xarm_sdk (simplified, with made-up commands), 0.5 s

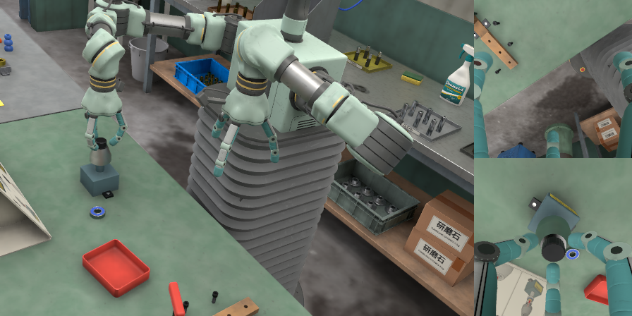R 513 -73 147, 0 0 -100, -17 98 0, 41, tips 0 -28 147, 25 15 147, -25 14 146. L 358 277 300, 0 0 -100, 0 -100 0, 142, tips 0 82 147, 71 -41 147, -71 -41 147. Base. Camera 942 969 874, -54 -64 -54, -82 55 18
right.set_servo_cartesian([512.8, -72.7, 146.7, 179.9, 0.0, -170.0])
right.set_gripper_position(246)
right.move_thumb(0.0, -28.2, 146.6)
right.move_index(24.8, 14.6, 147.0)
right.move_middle(-24.8, 14.4, 146.4)
left.set_servo_cartesian([358.0, 276.8, 300.1, 180.0, 0.0, 0.0])
left.set_gripper_position(850)
left.move_thumb(0.0, 82.0, 146.6)
left.move_index(71.1, -41.1, 146.5)
left.move_middle(-71.1, -41.1, 146.5)
base.move(0.0, 0.0, 0.0)

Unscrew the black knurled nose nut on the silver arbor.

right.set_servo_cartesian([512.7, -72.3, 146.4, 180.1, 0.0, -220.4])
right.set_gripper_position(150)
right.move_thumb(0.0, -19.0, 146.5)
right.move_index(16.8, 9.4, 146.4)
right.move_middle(-18.0, 11.0, 146.4)
left.set_servo_cartesian([358.1, 276.8, 300.1, 180.0, 0.0, 0.0])
base.move(-0.1, 0.1, 0.0)
